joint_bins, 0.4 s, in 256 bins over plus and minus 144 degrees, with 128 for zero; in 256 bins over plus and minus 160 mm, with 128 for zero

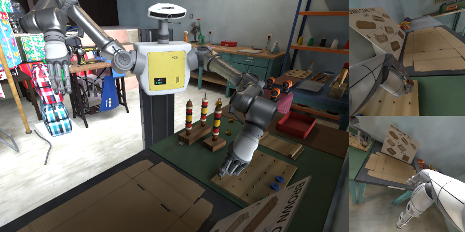R joints 30 147 -46 117 -33 33 162, 424 -473 1079, 0 0 -100, 100 0 0, 104, tips 9 -10 133, 25 112 135, 7 113 135, -11 113 131. L joints 73 27 -53 67 84 -60 12, 775 -27 850, -23 -26 -94, -75 66 0, 7, tips 16 -33 134, 17 -65 135, 7 -48 71, -11 -44 62. Torso joints 586. Base. Camera 1205 -360 1305, -84 31 -44, 34 94 1

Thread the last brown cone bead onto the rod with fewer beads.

128 128 128 128 128 128 128 255 128 128 128 128 128 128 128 128 128 128 128 128 130 130 131 135 132 122 127 0 128 128 128 128 128 128 128 127 126 127 126 127 128 128 128 128
